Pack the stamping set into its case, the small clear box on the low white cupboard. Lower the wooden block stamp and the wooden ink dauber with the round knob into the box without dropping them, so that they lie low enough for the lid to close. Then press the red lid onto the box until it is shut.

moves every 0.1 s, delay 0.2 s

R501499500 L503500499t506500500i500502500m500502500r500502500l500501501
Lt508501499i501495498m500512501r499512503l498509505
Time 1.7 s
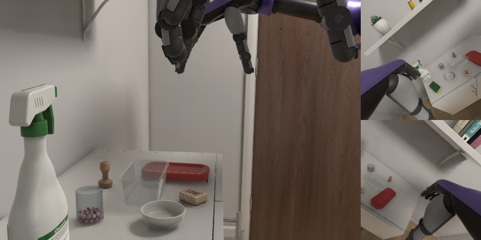C510 R525505527500600500401500510168t526482716i537682718m507683719r478684713l451681680e572437644 L525494366500600500600500491168t526519716i537318718m507317719r478316713l451319680e644495320

Lt504484504i502512503m499512501r497512503l496510506
R502499500 Lt500470505i503512503m497511501r495513502l497511505
R502499500 Lt499470504m498512500r495513502l497511505
Lt501472502i500512502m500512500r496513501l497511504
Lt502477500i499512502m503512500r497513501l498511504
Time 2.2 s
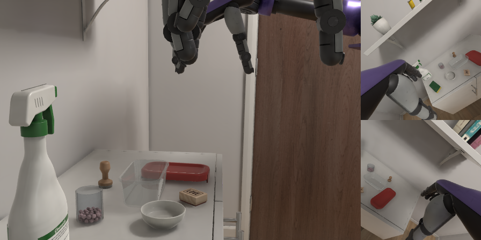C510 R525505527500600500401500510168t526482716i537682718m507683719r478684713l451681680e572438644 L525494366501600500600499491141t532497721i539329721m505330720r474331716l448335688e645495320

Lt502480500i499512502m502512500r499512501l498511504
L502499501i499512501m501512499r500512500l498511503
Lt501492499i499512501m500512499r501512500l499511503
Lt501494499i499512501m501512499r502512500l499511502
Lt501495499i499512500m501512498r502512499l499511502
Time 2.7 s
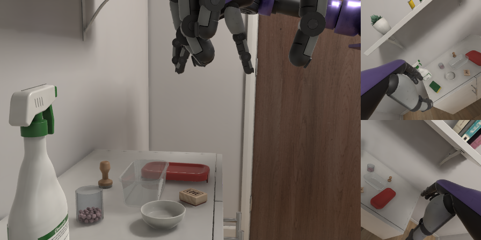C510 R525505527500600500401500510168t526482716i537682718m507683719r478684713l451681680e572438644 L525494366500600500600500491091t534466721i538347724m507351720r471352717l445355695e645495320

Lt501495499i500512500m500512498r502512499l500511501
Lt501495498i500511499m500512497r501512498l500511501
Lt500495498i500509499m500511497r501512498l500511501
Li499507499m500511497r501512498l501511500
L503498501i499506499m500511497r502511497l503510500
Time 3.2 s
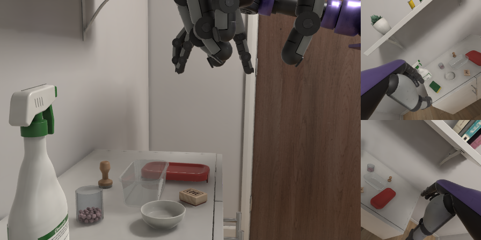C510 R525505527500600500401500510168t526482716i537682718m507683719r478684713l451681680e572438644 L525494366500600500600500491062t536457719i538366724m508371716r474372715l444373697e645495320

Li500505499m500511496r502511497l504510500
Li500504499m500511496r502511497l504510499
Li500503499m500511495r502511496l504510499
Li500503499m500510495r501511496l504510499
L502500502500501500500i500503499m501510495r501511496l504510498
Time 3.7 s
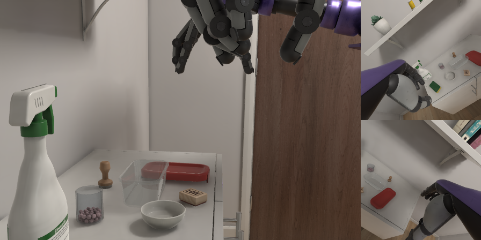C510 R525505527500600500401500510168t526482716i537682718m507683719r478684713l451681680e572438644 L525494366500600500600500491048t536455718i537374722m508387711r476388711l448388697e645495320

L501504507500506501500i500503499m501510495r501510495l504510498
L499509513500511502500i500503498m500510494r502510495l504510498
L497515519499516502500m500509494r502510495l504509497
L496518524499520502500m500509494r501510495l504509497
L496521528500523502500m500509493r501510494l504509497
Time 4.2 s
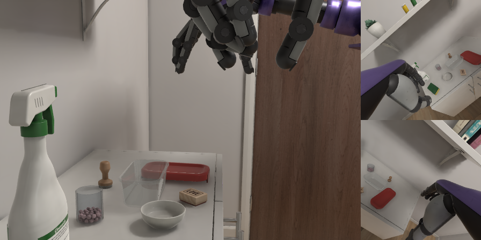C510 R525505527500600500401500510168t526482716i537682718m507683719r478684713l451681680e572438644 L524497370499600499598501480036t536455718i537380720m508405701r479407703l456406694e644497321

L495522529501525503500m500509493r501509494l504509496
L495523529502525504500m500508493r502509494l504509496
L495523530502525504500m500508493r501509494l503507497
L495523530502525504500m501508493r501509493l504507496
L494523530502525504500m500508492r501509493
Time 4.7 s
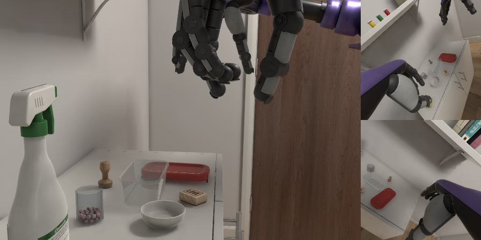C510 R525505527500600500401500510168t526482716i537682718m507683719r478684713l451681680e572438644 L521509386496600498578502438029t536455718i537380719m508419690r481423694l461421688e641500322

L493523530502525504500m500507492r501508493
L494523530502525504500m500507492r500508493l503503498
L494522531501525504500m500507492r501508493l503502498
L494522531501525504500m500506492r501508492l503502498
L493522530501524503500m500506492r501507492l503501498
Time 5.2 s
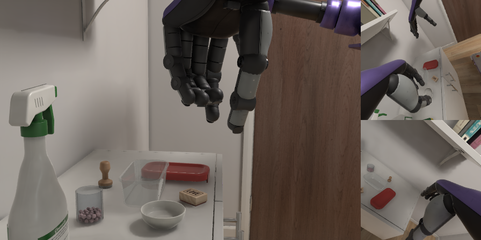C510 R525505527500600500401500510168t526482716i537682718m507683719r478684713l451681680e572437644 L516522402491600501538504408023t536455718i537380719m509431678r482435684l463429684e629507329

L494523530501524503500m500506492r501507492l503501498
L494523530500524503500m501505492r501507492l503501498
L494522530500525503500m501505491r501506492l504502498
L493521531499525502500m500505491r501506492l504502497e459503531
L493522530499524502500m500505491r501506492e461496528
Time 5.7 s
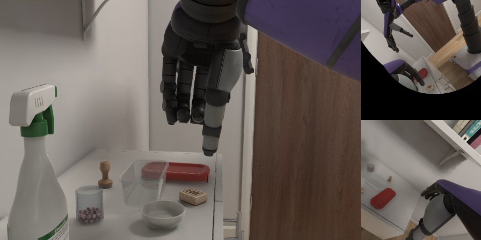C510 R525505527500600500401500510168t526482716i537682718m507683719r478684713l451681680e572437644 L512535419488599506490505401018t536455718i537380719m509441664r484446671l463432681e611517342

L493522529499524503500m500504491r501506491l503501498e464492526
L494521529500524503500m500504491r501505491l504501498e466488524
L494521527500522503500m500504491r501504493l504501498e468485522
L494521524500519503500m500503491r500502495l504501497e471487522
L496519518500514503500m500502493r500501496l504501497e478494520
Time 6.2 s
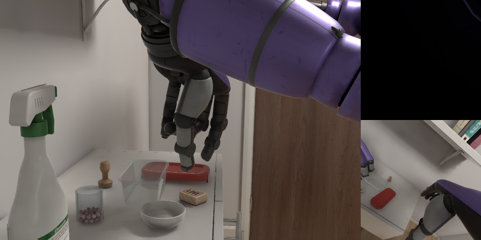C510 R525505527500600500401500510168t526482716i537682718m507683719r478684713l451681680e572437644 L507548436489599510444502418015t535455718i537380719m509448649r485454659l465436677e593514354

L498515511500509503500m500500494r500500496l504501497e484497516
L500507505m500499495r500500496l504502497e491499510
Lr500500496l504502497
Lm500499496r500500496l504502497
Lm500499496r500500497l504502497
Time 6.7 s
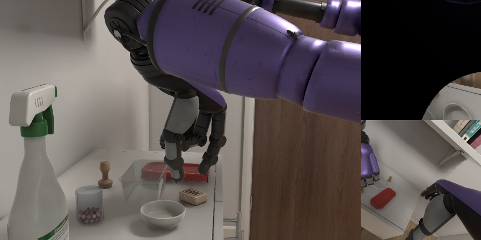C510 R525505527500600500401500510168t526482716i537682718m507683719r478684713l451681680e572437644 L505556443488599512428500431014t536455718i537380719m509450639r485455653l465438674e585509360

Lr500499497l504502497
Lm500498497r500499497l504502497
Lm500498497r500499497l505501497
Lm500498497r500499497l505501497
L502502500m500498497r500499497l504501497
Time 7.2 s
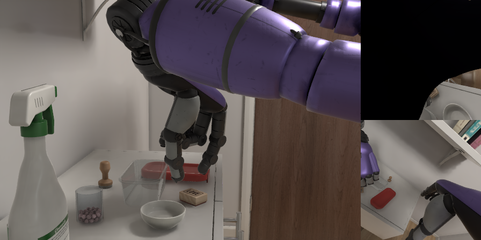C510 R525505527500600500401500510168t526482716i537682718m507683719r478684713l451681680e572437644 L505556443487598512428500430015t536455718i537380719m509447633r485455645l465441670e586509359

L502509499m500498497r500499497l504501497
L503516498500500499500m500498497r500499497l504501497
L502520498m500498497r499499497l505501496
L501520500m500498497r499499497l504501496
L501517500m500498497r499499497l504502496
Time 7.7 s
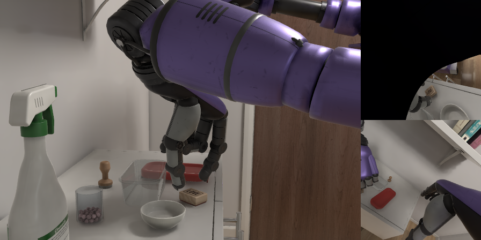C510 R525505527500600500401500510168t526482716i537682718m507683719r478684713l451681680e572437644 L506561442488599512428500430017t536455718i537380719m509444628r486454640l466443667e586511359

L502512500m500498497r500499497l504502496
L502506500m500498497r500498497l505502496
Lm500498497r500498497l505501496
Lm500498497r500498498l505501496
Lm500498497r500498497l504501496
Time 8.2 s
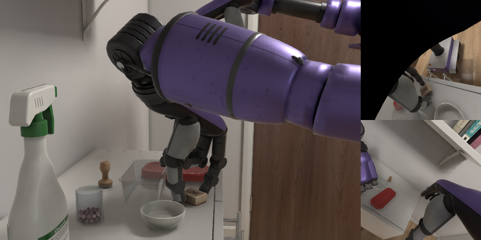C510 R525505527500600500401500510168t526482716i537682718m507683719r478684713l451681680e572437644 L506568442489599512428500430018t536455718i537380719m509441623r485452633l467445662e588514360

Lm500498497r499498497l504501496
Lm500498498r499498497l504501496
Lm500497498r499498497l504501496
L500498499m500497498r500498497l504501496
Lm500497498r500498498l504501496
L501499500m500498497r500498498l504501496
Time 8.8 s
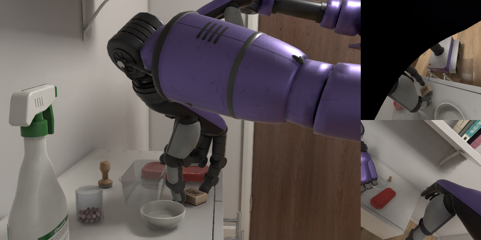C510 R525505527500600500401500510168t526482716i537682718m507683719r478684713l451681680e572437644 L506568442488599512428500430020t536455718i537380719m509437618r485449626l468446657e588514360

Lm500498497r499498498l504501496
Lt498499500i500503500m500498497r499498498l504501496
Lt500493500i500505500m500497498r499498498l504501496
Li500505500m500497498r500498498l504501496
Li500505500m500498499r500498498l504501496
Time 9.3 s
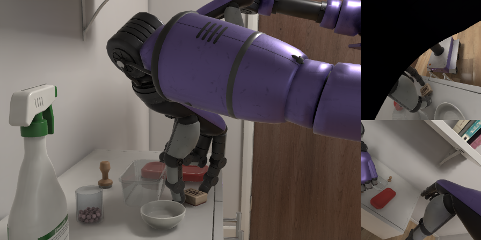C510 R525505527500600500401500510168t526482716i537682718m507683719r478684713l451681680e572437644 L506568442488599512428500430022t535455718i537381719m509432613r484446621l468448653e588514360

Li500505500r500498498l504500496
Li500505500l504500496
Lt501498500i500505500l504500496
Li500505500l504500496
Lt502496500i499506500l504500496
Lt503495500i499506499l503500496
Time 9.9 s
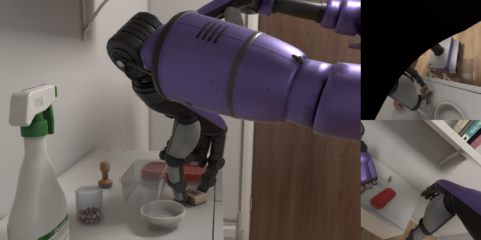C510 R525505527500600500401500510168t526482716i537682718m507683719r478684713l451681680e572437644 L506568442488599512428500430014t535449718i537388720m509430612r484443617l469449648e588514360

Lt503493499i499507498l503500496
Lt503492499i500504498l503500496
hold
hold
L501492500
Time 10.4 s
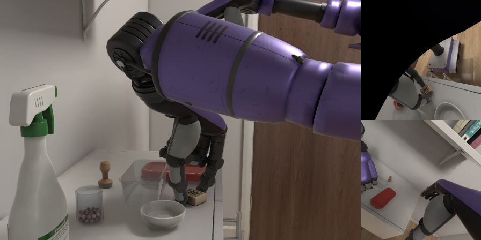C510 R525505527500600500401500510168t526482716i537682718m507683719r478684713l451681680e572437644 L506568442488599512428500430013t538448719i536389720m509430612r484442616l469449643e588514360

L501482500
L499469501501498500500
L495460502503496499500e486488509
L487461505505490498500e485489510
L478468508508484496500
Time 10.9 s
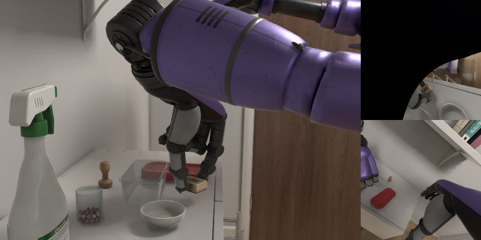C510 R525505527500600500401500510168t526482716i537682718m507683719r478684713l451681680e572437644 L505559442488598513430501429013t539447719i537387720m509430612r484442616l469449642e587512359

L474479509510480495500
L472486510511479496500
L473490511512479497500
L473491511511479497500
L475495509510480498500
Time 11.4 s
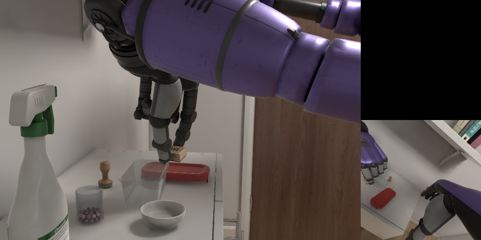C510 R525505527500600500401500510168t526482716i537682718m507683719r478684713l451681680e572438644 L492545448491596525457519412013t539447719i537387720m509430612r484442616l469449642e584509361

L478500508509481499500
L484507506508485500500e505514503
L490513504506491501500e503513505
L495513502503495502500
hold
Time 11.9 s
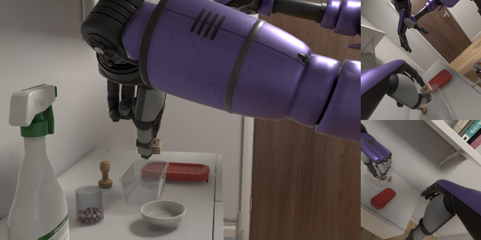C510 R525505527500600500401500510168t526482716i537682718m507683719r478684713l451681680e572438644 L480544453489593536488535407013t539447719i537387720m509430612r484442616l469449642e588515360

hold
hold
hold
hold
hold
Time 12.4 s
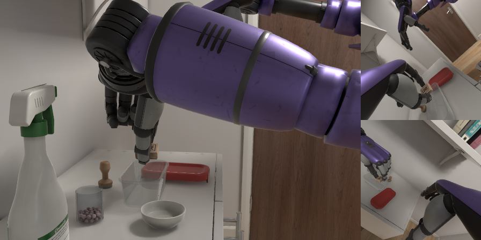C510 R525505527500600500401500510168t526482716i537682718m507683719r478684713l451681680e572438644 L479547454486592537490536407013t539447719i537387720m509430612r484442616l469449642e590517359

hold
L502511500
L501523501
L501532501
L501531500501499499500
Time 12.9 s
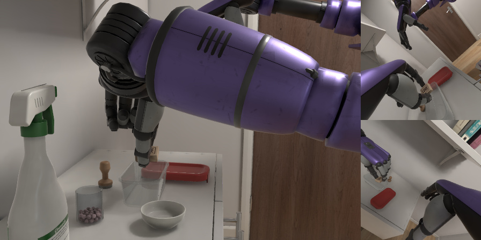C510 R525505527500600500401500510168t526482716i537682718m507683719r478684713l451681680e572437644 L479550454486592537490536407013t539447719i537387720m509430612r484442616l469449642e591518359

L502526500
L502518500
L501508500
L501501500
Lt494503499i500505499l504500496
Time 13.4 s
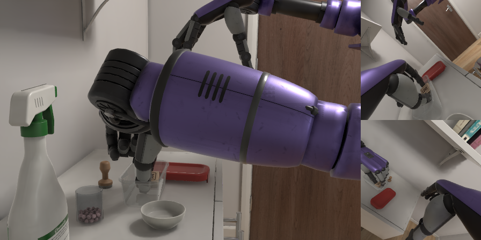C510 R525505527500600500401500510168t526482716i537682718m507683719r478684713l451681680e572438644 L479564454487591538491537408012t539446719i537387720m509430612r484442616l469449642e593524361

Lt492504498i500507498
Lt496507498i500502499l503500496
Lt502512499i500498499l503500496
Lt507512501i500493500l503500496
Lt508507502i500493501l503500496
